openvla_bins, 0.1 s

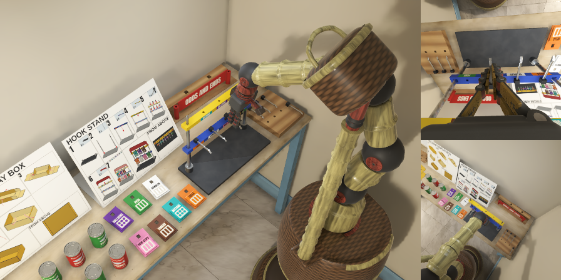R 92 -72 1725, -14 49 86, -70 56 -43, 4. Base. Camera 1481, 1 -63 -78

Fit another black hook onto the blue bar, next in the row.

127 127 129 123 130 127 0 128 128 128
